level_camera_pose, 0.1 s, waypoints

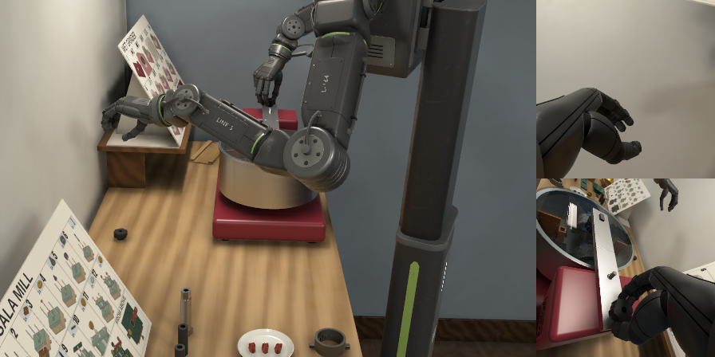R 31 549 1770, 1 100 1, -61 1 -79, 27, tips 9 21 104, 20 60 105, 6 60 104, -8 33 53, -17 33 48. L -285 491 1325, -53 82 22, 75 58 -32, 22, tips 12 -22 104, 18 -57 106, 3 -57 106, -11 -58 102, -23 -59 92. Base. Camera 795, 2 40 91, 100 -5 0
R508637693501600501439501421027t500500500i500500500m500500500r500500500l500500500 L429623581447582522575558468022t500500500i500500500m500500500r500500500l500500500 B500500500

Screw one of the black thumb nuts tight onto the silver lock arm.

R507637693501600500452501412027t502500500i500501500l500500501 L429623581447582522576557468022l499500500
